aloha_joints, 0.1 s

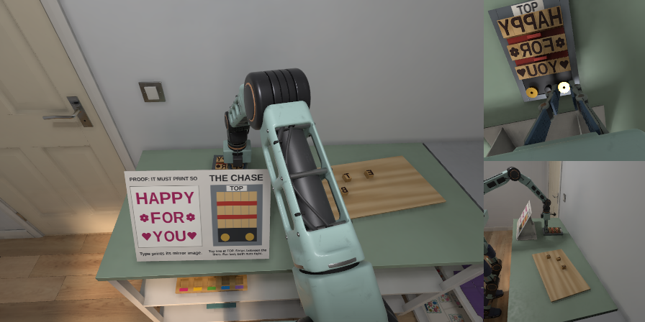R joints -12 58 1 77 -1 45 12, 607 131 855, -1 0 -100, 2 -100 0, 24. Torso joints 427. Base. Camera 1 133 1566, 71 -2 -71, -3 -100 0
[-0.210, 1.019, 0.018, 1.349, -0.013, 0.779, 0.206, 0.18, 0.427, 0.000, 0.000, 0.000]

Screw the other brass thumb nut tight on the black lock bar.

[-0.285, 1.024, -0.100, 1.349, 0.122, 0.782, 0.621, 0.14, 0.427, 0.000, 0.000, 0.000]
